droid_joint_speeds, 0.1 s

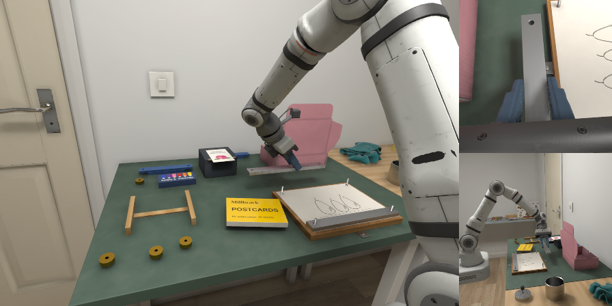R joints 2 27 106 -46 62 -56, 551 -163 89, -10 -64 -77, -99 15 1, 27. Torso joints 377. Camera 28 328 376, 84 -41 -35, -43 -90 4

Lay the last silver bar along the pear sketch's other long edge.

[0.32, -0.25, 0.39, -0.20, -0.26, -0.06, 0.99, 0.000]
